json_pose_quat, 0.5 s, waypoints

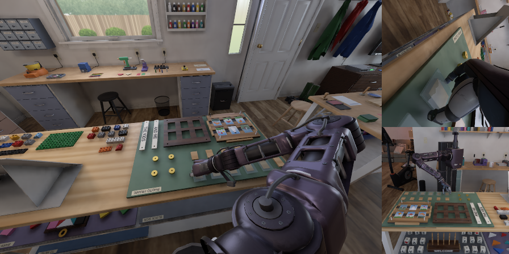R 327 -273 27, 36 -20 -91, 48 88 0, 36, tips 13 6 105, 13 72 105, 5 36 61, -9 34 54, -18 33 49. Base. Camera 115 -57 566, 59 -48 -65, -63 -77 0
{"arm": {"position": [0.327, -0.273, 0.027], "rotation": [0.201, 0.242, 0.948, -0.053], "gripper": 0.036, "thumb": [0.013, 0.006, 0.105], "index": [0.013, 0.072, 0.105], "middle": [0.005, 0.036, 0.061], "ring": [-0.009, 0.034, 0.054], "little": [-0.018, 0.033, 0.049]}, "base": [0.000, 0.000, 0.000]}

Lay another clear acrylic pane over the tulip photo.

{"arm": {"position": [0.327, -0.273, 0.044], "gripper": 0.021, "thumb": [0.013, 0.010, 0.105], "index": [0.013, 0.067, 0.105], "middle": [0.005, 0.036, 0.059], "ring": [-0.009, 0.034, 0.052], "little": [-0.018, 0.034, 0.046]}}
